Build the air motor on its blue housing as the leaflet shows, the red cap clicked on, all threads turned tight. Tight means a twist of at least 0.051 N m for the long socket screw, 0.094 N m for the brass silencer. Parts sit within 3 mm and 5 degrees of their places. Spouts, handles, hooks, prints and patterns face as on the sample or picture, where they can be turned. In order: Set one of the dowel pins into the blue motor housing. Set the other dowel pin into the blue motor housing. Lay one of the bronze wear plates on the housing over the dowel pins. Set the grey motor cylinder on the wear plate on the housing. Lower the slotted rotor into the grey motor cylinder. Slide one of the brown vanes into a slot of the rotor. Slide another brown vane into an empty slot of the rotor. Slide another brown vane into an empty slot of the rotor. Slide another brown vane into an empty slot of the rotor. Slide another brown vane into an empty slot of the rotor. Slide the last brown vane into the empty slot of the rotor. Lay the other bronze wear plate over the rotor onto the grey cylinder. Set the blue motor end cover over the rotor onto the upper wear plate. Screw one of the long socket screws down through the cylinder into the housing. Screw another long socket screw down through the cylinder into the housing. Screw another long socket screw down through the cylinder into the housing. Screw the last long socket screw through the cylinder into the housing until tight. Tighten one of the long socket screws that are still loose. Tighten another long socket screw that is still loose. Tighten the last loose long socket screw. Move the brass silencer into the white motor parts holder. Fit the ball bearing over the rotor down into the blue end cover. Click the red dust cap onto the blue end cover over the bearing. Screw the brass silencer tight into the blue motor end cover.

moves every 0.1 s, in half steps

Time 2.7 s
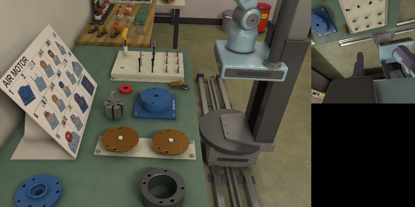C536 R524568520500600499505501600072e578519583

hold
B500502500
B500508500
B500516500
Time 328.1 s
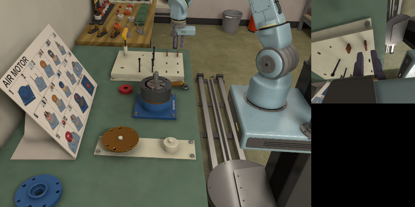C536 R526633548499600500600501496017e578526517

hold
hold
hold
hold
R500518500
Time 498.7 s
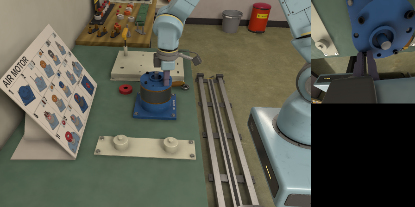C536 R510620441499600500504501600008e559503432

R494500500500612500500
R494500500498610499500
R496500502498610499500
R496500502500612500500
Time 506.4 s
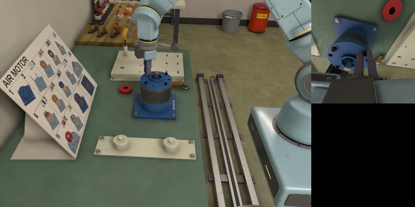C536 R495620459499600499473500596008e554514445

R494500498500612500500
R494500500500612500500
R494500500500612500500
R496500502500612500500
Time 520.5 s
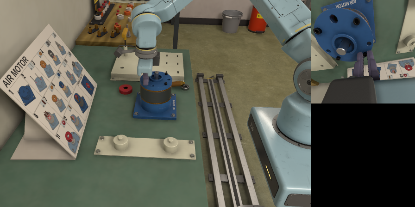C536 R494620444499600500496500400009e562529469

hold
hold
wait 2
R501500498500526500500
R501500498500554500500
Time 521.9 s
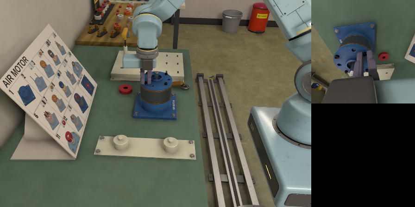C536 R495620443499600499400499505008e556514448

R498498496500612500500
R498498496501612498500
R498498496501616498500
R497498497500616500500
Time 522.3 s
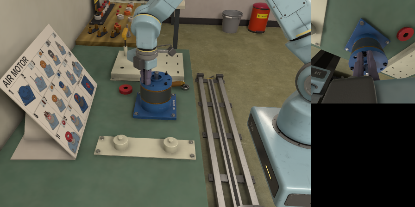C536 R494620442499600500440500580008e553511439

R497498497500614500500
R496498499500616500500e486496467
R496498499500616500500
R497498500498614499500
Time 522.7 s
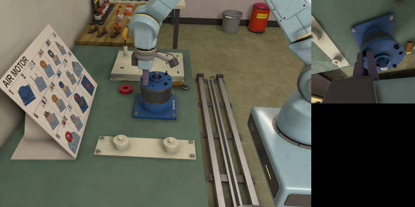C536 R494620442499600500524501597008e550510431

R497498500498614499500
R497498503500614500500
R497498503501616498500
R499498502498614499500
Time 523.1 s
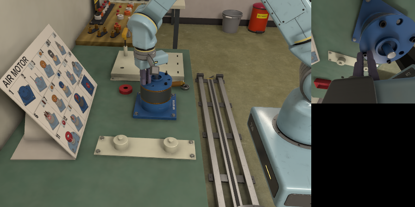C536 R493620442499600500590501543008e546510423

R500498503500616500500
R500498503500614500500
R500498503498614499500
R502498504498614499500e488506468
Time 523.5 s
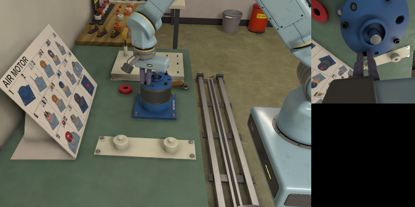C536 R493620443500600500591500458008e542511414

R505498504500616500500
R505498504502616501500
R504498501500618500500
R506500500500616500500
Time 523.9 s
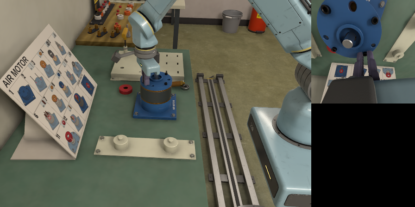C536 R493620444499600500525500403009e538513406

R504500498500616500500
R505500497500614500500
R504500498500606500500e483516462
R503502497500582500500
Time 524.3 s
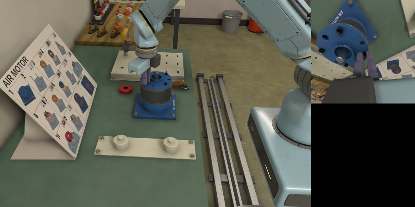C536 R494620444499600500443499418008e534516396

R501502498500552500510
R501502498500524500506
hold
R500502497
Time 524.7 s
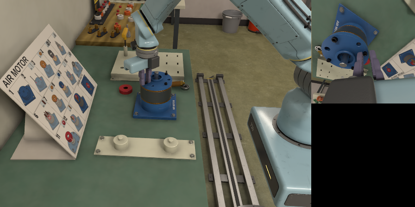C536 R495620444499600500425499434014e533518393

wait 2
R501500498
R503498500500496500500
R503494503500482500500
R500486503500470500500
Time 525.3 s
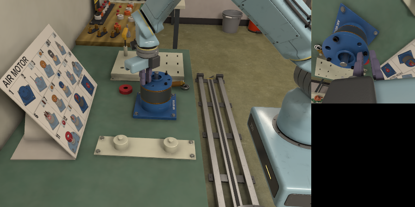C536 R495619444499600500429500430014e534517393

R499464504500466500500
R500444503500470500500
R508438512500480500500
R516444524498490499519
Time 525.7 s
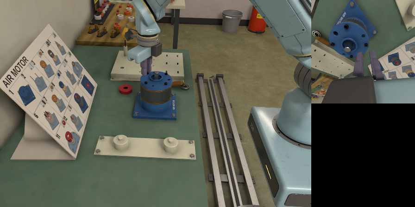C536 R495609445499600500446500416014e540511395

R530474547498490499500
R543506566500486500500
R550524577500486500500
R551528579500484500500
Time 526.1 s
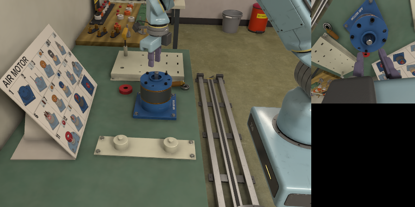C536 R504608458499600500454499411033e542509405

R553530583500484500500
R553530580500484500500
R551532576500484500500
R546536569500486500500
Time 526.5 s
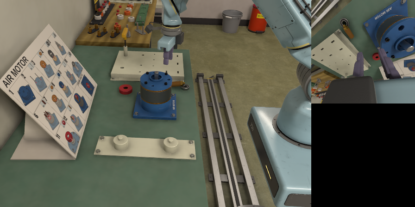C536 R515615476499600499465499406033e543511420

R540546561500488500500e502522565
R532556552500490500500e499528562
R524564537502494501500e490534555
R516570524502496501500e485538548
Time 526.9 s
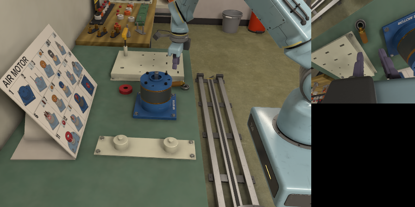C536 R523627488499600500472500404033e542518433

R509562513500496500500e486534535
R505548507e489528525
R502532501e493518515
R498518499e496510507
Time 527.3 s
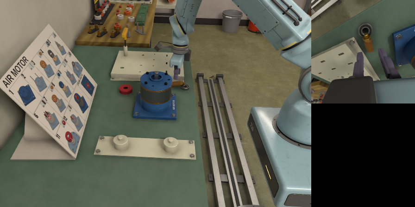C536 R524638490499600500474499403033e539524440

R500508500
R500502500
R500500500
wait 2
R498514499500496500500
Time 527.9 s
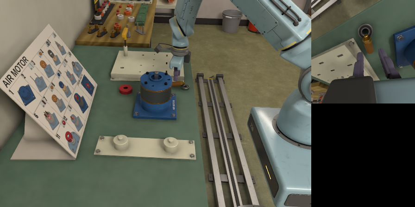C536 R524639490499600500474500403033e539525440

R497528497500492500500
R497534497500490500500
R497532497500492500500
R498524496500496500500
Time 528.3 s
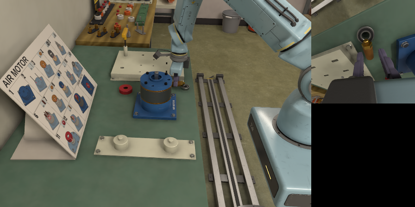C536 R523646489499600500480499402033e537529443

R498516496
R500508497500498500500
hold
hold
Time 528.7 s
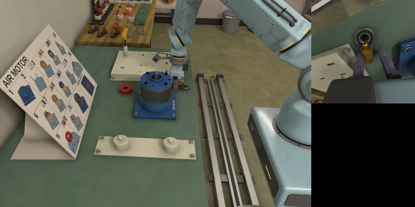C536 R523648489499600500481500402033e537530444

R500498500500500500467
hold
hold
hold
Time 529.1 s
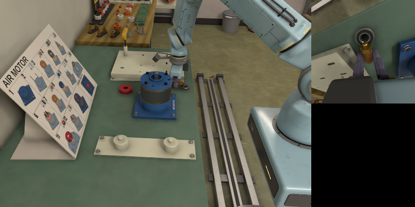C536 R523648488499600500481500402020e537530444

hold
hold
hold
hold
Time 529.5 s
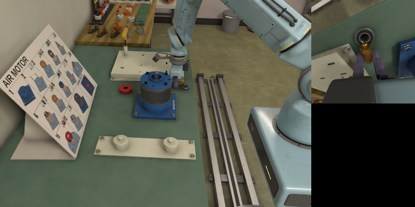C536 R523648488499600500481500402019e537530444

R500484500
R499466502500498500500
R494456516500488503500
R486460535499474507500
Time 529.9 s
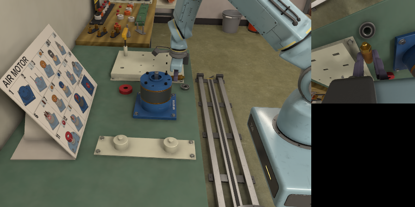C536 R522640491498600500488500401019e539526442

R476474558497454513500
R466484579494436519500
R464488588494430519500
R465490586494430519500
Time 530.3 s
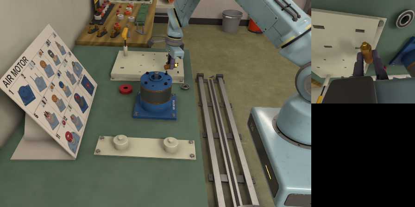C536 R515637508487599492535497406019e548529457

R463490582496430520500
R468494580496434520500
R480512551497456513500
R489528525499478507500
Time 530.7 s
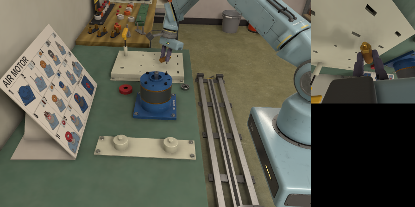C536 R509637522480596482570501428019e554541472

R495528509
R500520503
R501518498
R498516499
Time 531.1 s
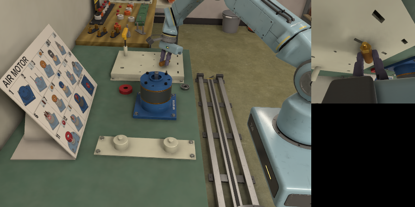C536 R509642522480596482570502429019e554546474

hold
hold
hold
R500500500500500500512
hold
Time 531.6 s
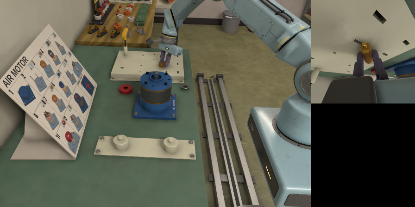C536 R509643522480596482570502429019e554546475

hold
hold
hold
hold
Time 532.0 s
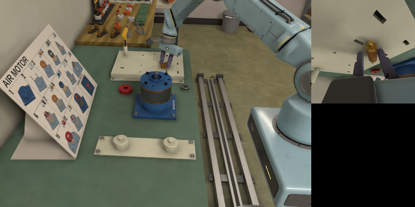C536 R509643523480596482570502429031e554546475

hold
hold
hold
hold
